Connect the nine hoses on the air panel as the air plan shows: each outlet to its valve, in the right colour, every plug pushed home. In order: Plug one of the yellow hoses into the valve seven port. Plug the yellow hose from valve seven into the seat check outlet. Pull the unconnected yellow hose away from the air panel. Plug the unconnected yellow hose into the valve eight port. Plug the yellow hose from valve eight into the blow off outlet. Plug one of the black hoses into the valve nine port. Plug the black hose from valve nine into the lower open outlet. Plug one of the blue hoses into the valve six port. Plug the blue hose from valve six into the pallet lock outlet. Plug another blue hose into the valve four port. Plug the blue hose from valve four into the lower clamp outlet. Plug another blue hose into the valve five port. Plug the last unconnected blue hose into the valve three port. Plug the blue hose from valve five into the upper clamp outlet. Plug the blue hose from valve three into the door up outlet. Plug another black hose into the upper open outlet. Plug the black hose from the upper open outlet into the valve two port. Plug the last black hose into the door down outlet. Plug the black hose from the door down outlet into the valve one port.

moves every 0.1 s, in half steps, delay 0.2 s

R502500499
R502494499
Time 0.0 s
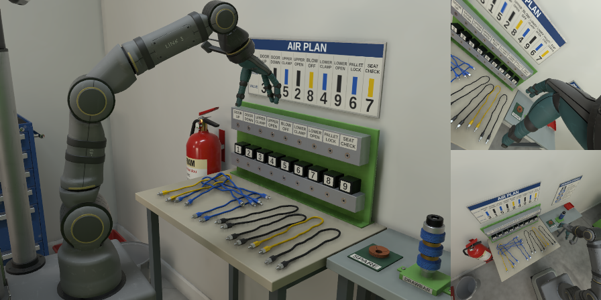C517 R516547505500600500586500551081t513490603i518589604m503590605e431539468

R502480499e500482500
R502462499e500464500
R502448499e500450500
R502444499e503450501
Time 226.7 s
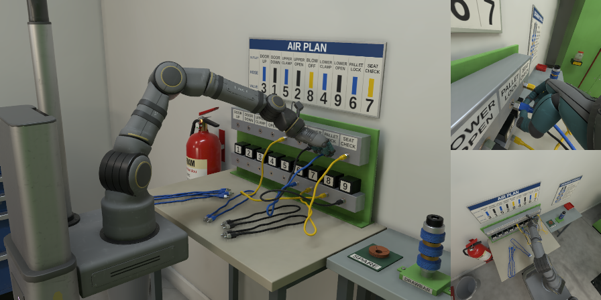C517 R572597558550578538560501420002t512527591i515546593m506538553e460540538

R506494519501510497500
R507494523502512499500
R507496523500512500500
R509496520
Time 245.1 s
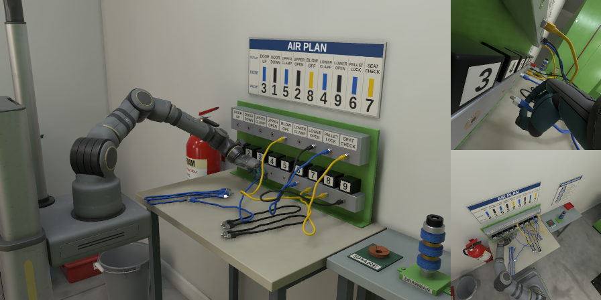C517 R529634604547588500554471421001t515529589i515548591m506538553e428566592

Rt502510495i502490494
R502500499t502510495m499500500
R503498501m500499501
R506496504
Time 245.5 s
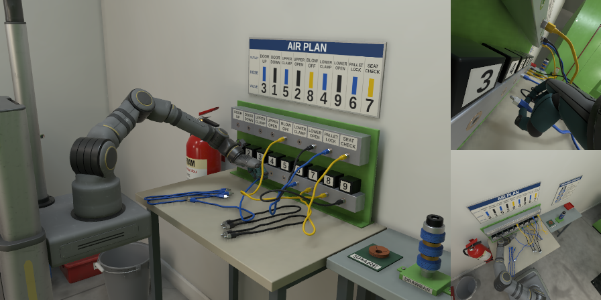C517 R529633604548588500554471421002t515528590i516548591m506539551e428566592

R508496508
R510496509
R509496507
R509498505
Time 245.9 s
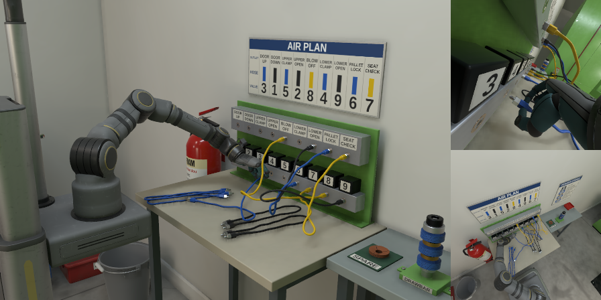C517 R530633605547588500554471421002t515528589i517548591m506538552e429566592

R508498503
R508498503
R507496501501500497500
R505496502504498494500t503512495i501489494m500500501
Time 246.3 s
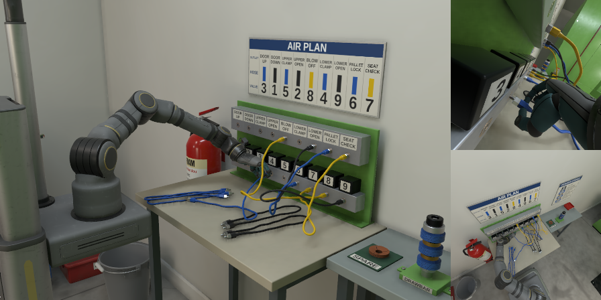C517 R532633606547588500554471421002t515528589i517548591m506538552e430567591

R505496502t504514493i502487491
Rt505517491i503485489
hold
Rt504517491i504485490
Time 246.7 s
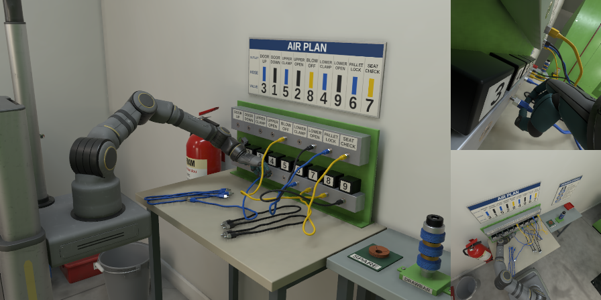C517 R532632606550587502554471421002t515528589i516547591m506538553e430568592

Rt504519489i504483489
Rt504522486i505481485
R503496501504500494500t504523485i505480484
R503496503510500487500
R504496505514500481500
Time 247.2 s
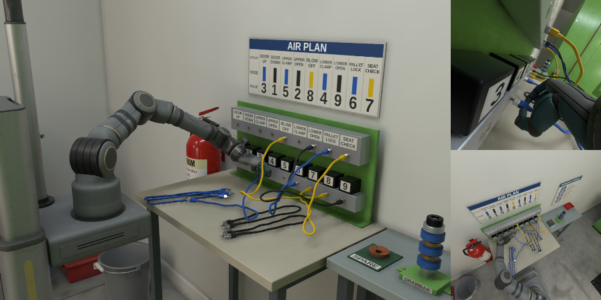C517 R532632606550587502554471421001t515528589i516547591m506538553e430568592

R507496506516500476500
R508496510514502477500
R512494512512504478500
R510494513509502485500
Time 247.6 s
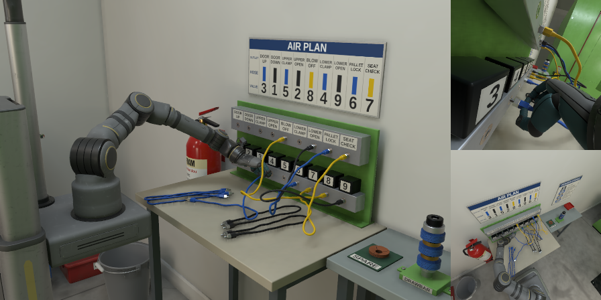C517 R533632606558581508551471419001t514529589i516548591m506538553e427569593

R508494514505500491500
Rt507524484i506477482
R506496510
hold
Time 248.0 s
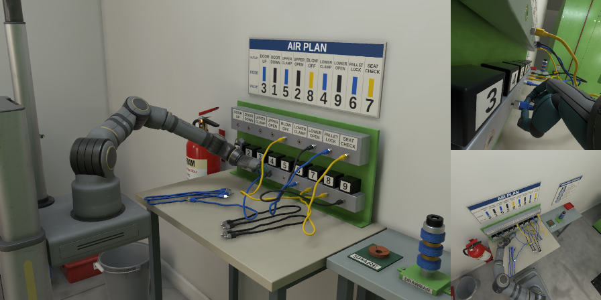C517 R534631607566574511546471416001t511530589i515548591m506538553e424573595

Ri506476481
hold
R505498513503504497500
R505500517504510494500
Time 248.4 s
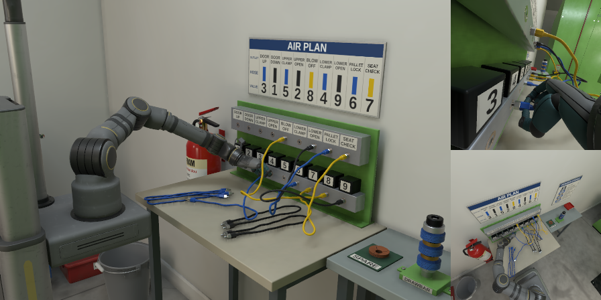C517 R534631607567574511546471416000t510530589i515548591m506538553e424573595

R506500519505514491500
R507500523503514492500
R509498520502508495500
hold
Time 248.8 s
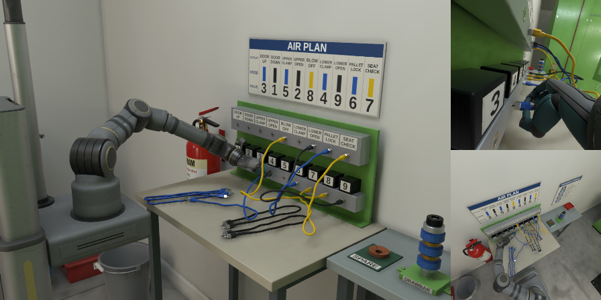C517 R534631608569572508540471413000t509531589i515548592m506538553e425575596

Rt510523484i506475479
hold
hold
R504498514502500499500
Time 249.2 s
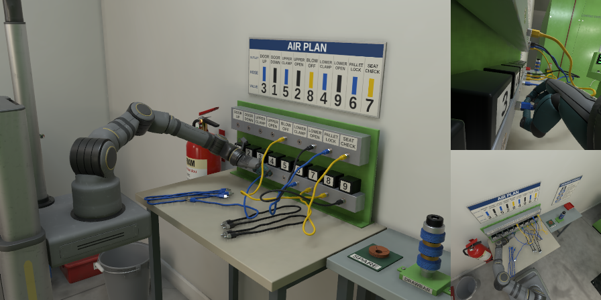C517 R535631609571570505535471411000t508531589i515548592m506538553e427577596

R506498515501502497500
R507498517501502497500
R508498518501502497500
hold
hold
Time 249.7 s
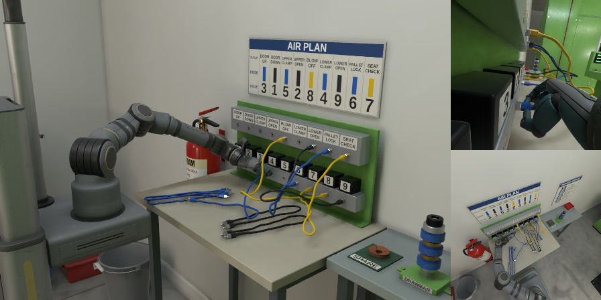C517 R535631609572569504533471410000t508532589i515548592m506538553e428578596

hold
R503500507500498500500t511522485
R500500500500500500500t509516491i504481486m500500502
R499500498t507502499i501496496m500499505
Rt505491501i499508499m500499506
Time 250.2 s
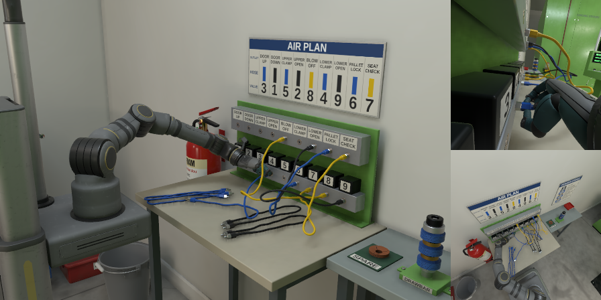C517 R535631609572569504532471410000t507532589i515548592m506538553e428579596

Rt505490501i498509499
R502498499t506490501i499509499m500500504
R495496493t502496501i499504500m499500504
R488492488i500501500m499500505
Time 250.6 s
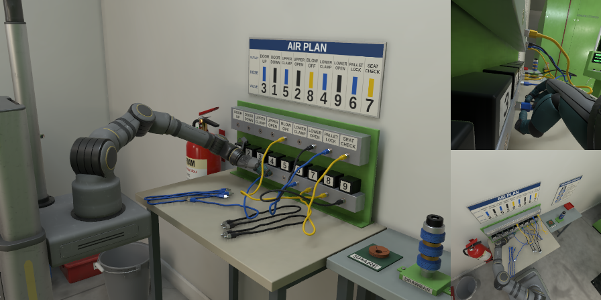C517 R535631609572569503532471410011t513523590i514556591m506537558e427578596

R475482478m499500505
R461472473m500500502
R438466487i500499501
R421468507m501500499
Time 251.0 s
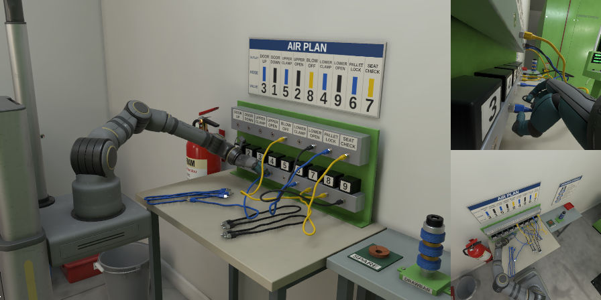C517 R532629606572569504532471410014t514521591i514558591m505537564e424576596

R404472519i500499500
R401474518500500500500m500500499
R434466514501492502500
R479458511502482506500
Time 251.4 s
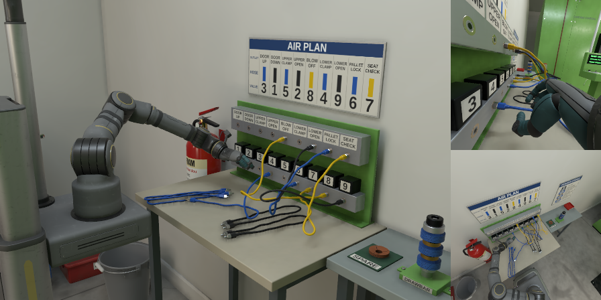C517 R517624607572569504532471410014t514521591i514558592m505537563e412568596

R506454504503460512500
R505458496506438519500
R495468487507422523500
R487480479507418527500
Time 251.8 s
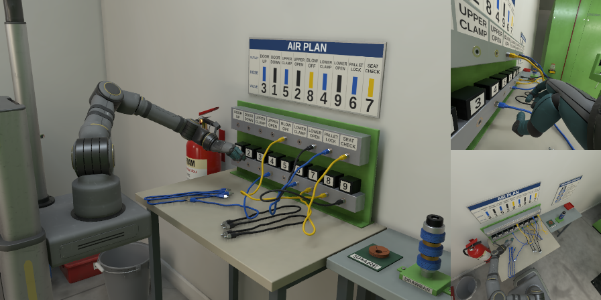C517 R512616610568572516548474416014t514521591i514557591m505537562e404560592

R482490477503418529500
R479494476502418530500
R478498479498424527500
R479500481497430523500e586428373
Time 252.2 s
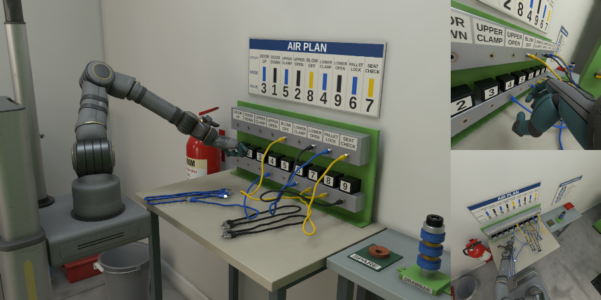C517 R508613608538580546586488450014t514521591i514557591m505537562e401543579

R480498483495432519500e576450386
R476498480494428516500e556474420
R469502474489422515500
R463510470486420512500
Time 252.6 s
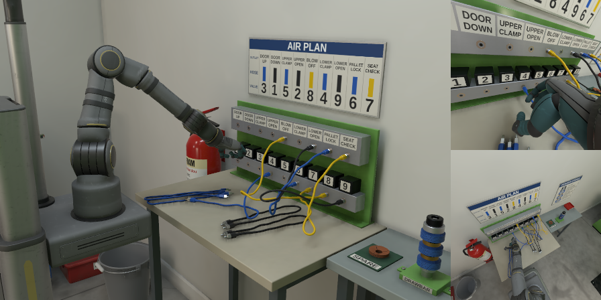C517 R503614605503584554600501493014t514521591i514557591m505537562e415530559

R461516469483420507500
R459520469485420500500
R457522470487420495500
R455526469491422489500
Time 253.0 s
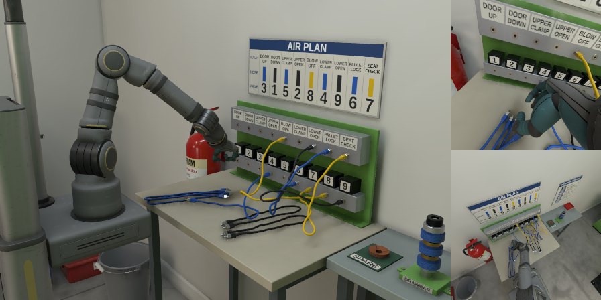C517 R495616599474588540591508541014t514521591i514557591m505537562e420529554

R453532470496422484500
R452538468499424481500
R453544470501428482500
R456548473502434484500
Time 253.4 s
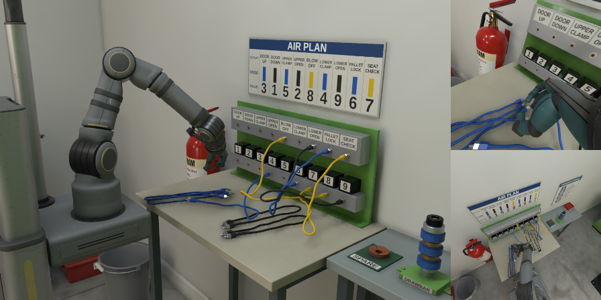C517 R485621593466592520561505579014t514521591i514557591m505537562e424531556

R465552478502448488500
R475554482501470493500
R485546489
R493528494500496500500
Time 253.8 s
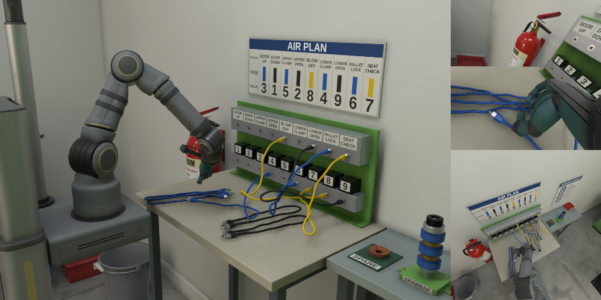C517 R478630588470595509527500596014t514521591i514557591m505537562e429534559

hold
hold
hold
R490516502512506497500
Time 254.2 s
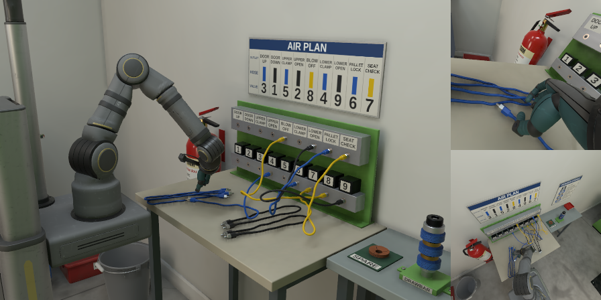C517 R476635587470595508524500597014t514521591i514557591m505537562e432536561

R480534504522510495500
R472546505529512492500
R474546505529510492500
R482542503521508493500
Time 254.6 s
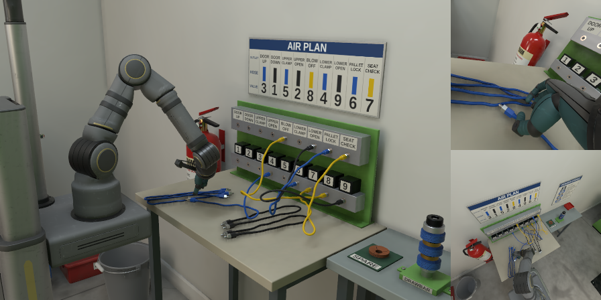C517 R474639588472595517528491596014t514521591i514557591m505537562e433537561

R492534501
R497522499
R498512496
R499506492498498501500e501506508
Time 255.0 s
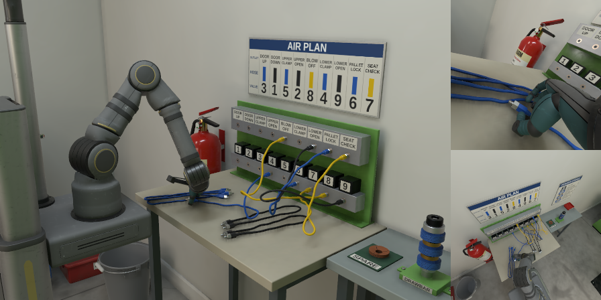C517 R471646589477593529531479593014t514521591i514557591m505537562e439541563

R497504488494496502500e499504507
R496504486486494504500
R496504484477490507500
R496504486473490507500
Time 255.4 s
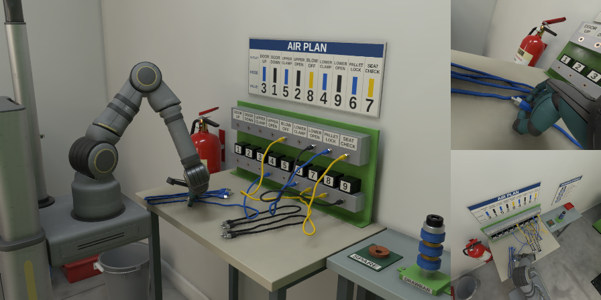C517 R470647587476593527530481594011t515523590i514557591m505537562e440542564

R497506488473490507500t499497501
R501504493480494504500t499497502
Rt499496502
R501502497
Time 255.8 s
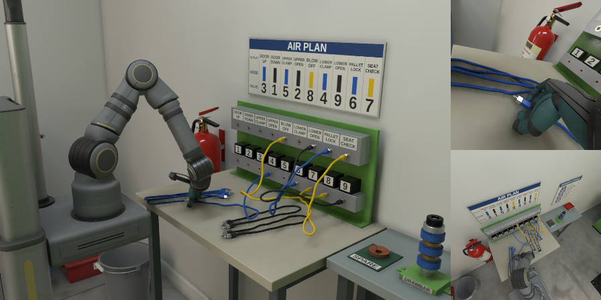C517 R469648585471595510525497597012t515523590i514557591m505537562e437541565

R501502497
hold
Rt498497501
Rt499500501i500498501
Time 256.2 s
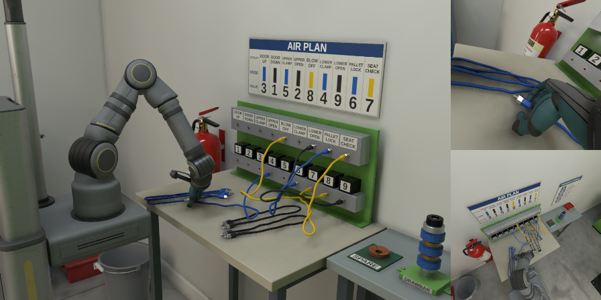C517 R470648584470595507524500597013t515521590i514557591m505537562e436540566

Rt500503500i501495500
Rt500504500
Rt500504500i500495500
Ri500495500
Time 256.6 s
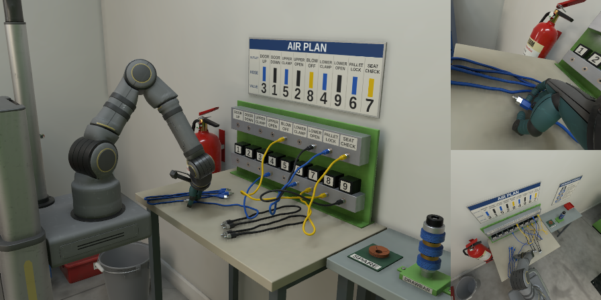C517 R469648584470595507524500597011t515522590i515555591m505537562e436540566

Rt500502500i500495500
Rt500502500i501495500
Rt500503500i500499500
Rt500508497i501492496m500500499
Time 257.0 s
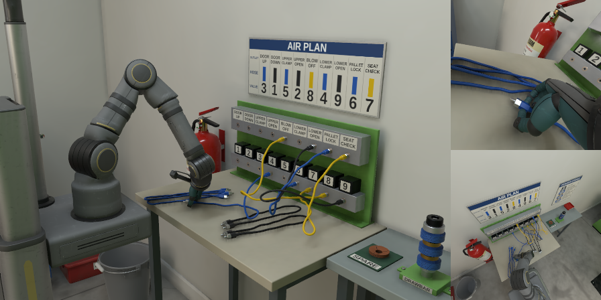C517 R470648584470595507524500597005t515526590i515549592m505537562e436540566

Rt502517491i504484489m500500497
Rt503523484i506478482
Rt503521487i505481485m500500497
Rt502518490i504482488m500500497
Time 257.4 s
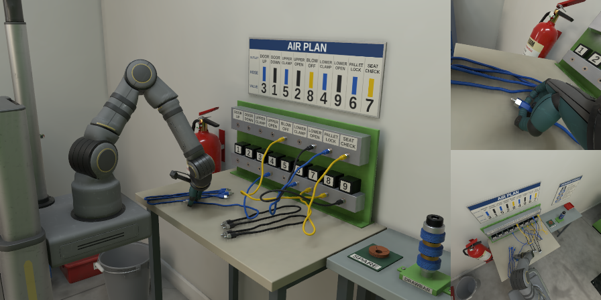C517 R469648584470595507524500597001t515528589i516547591m505537560e436541566

Rt501514494i503486492
Rt501510496i502489495m500500497
Rt502513493i503486492
Rt502517490i503483488m500500498
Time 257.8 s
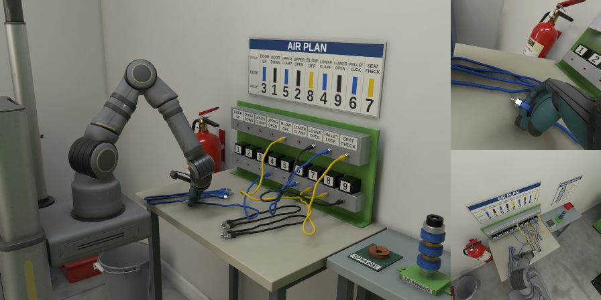C517 R470648584470595507524500597001t515528590i516547591m505537557e436541566

R500496500t503519488i504481486m500500498
R500490500t503521486i505479484
R500484500t503518490i504482488m500501498
R502478499t502514493i503486491m500501498
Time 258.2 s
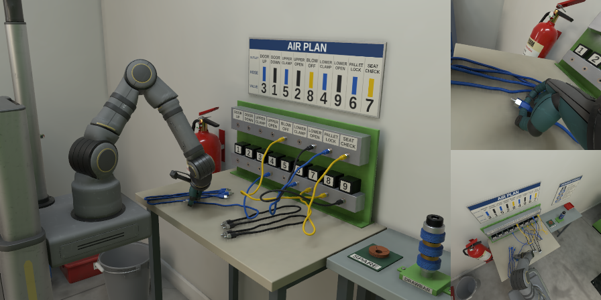C517 R469647584470595507524500597001t515529589i516547591m505537554e436540566

R507468501502508504500t501510495i502489493
R515456505503516507500
R525442507505530511500
R534430509508542514500
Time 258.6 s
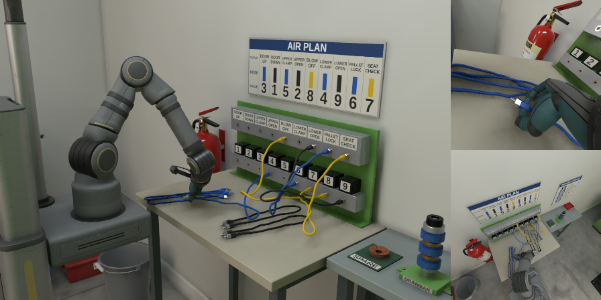C517 R470643585469595508526500596002t515528590i517547592m505538552e434538564

R541426511511552517500
R546428511512556519500t503513494i501486491m500500501
R548430512514560518500t503516492i501484489
R548434512514562514500t504518490i503482487
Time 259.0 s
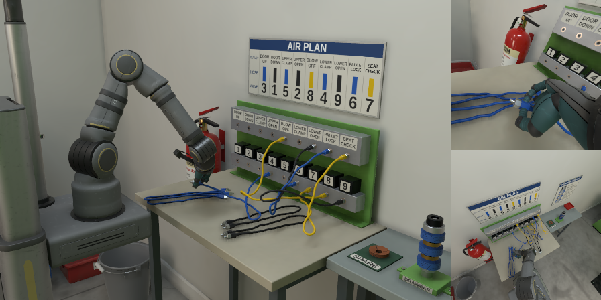C517 R476630587465591522551499586002t514528589i518547591m505538552e429533557

R550438510512564508500i504483488
R551444507510566504500t503516492i503485490m500500499
R554450504507568501500t502511495i502489493
R555454503504570498500t503514494i503487492
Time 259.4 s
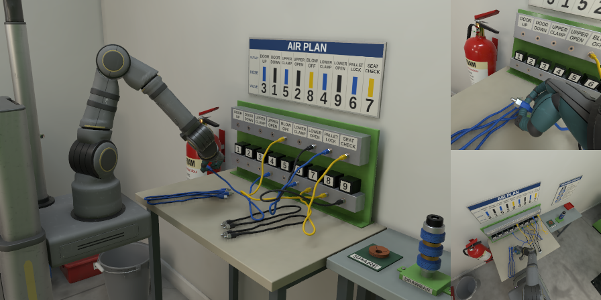C517 R485618589471586542580498560002t515528589i516547591m505538553e423528548

R555458503501572497500t503516491i503484489
R554458504500572496500t503519489i503482487m500500501
R554458505500572496500t503521487i504481485
R556456505498572496500t503523486i505479483
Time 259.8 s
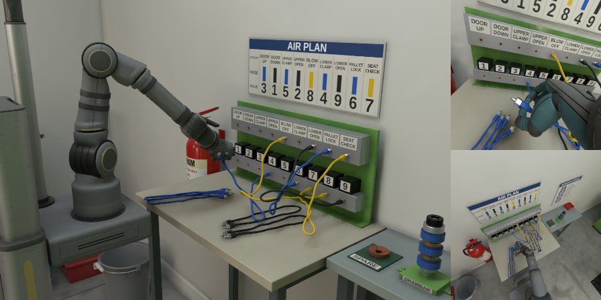C517 R496610590492584553598497519002t515528590i516547591m505538552e416526537

R559456501497572497500t504523485i506478482
R560454499495570498500t504523485i505478482
R566454492492566501500
R569454484490560506500
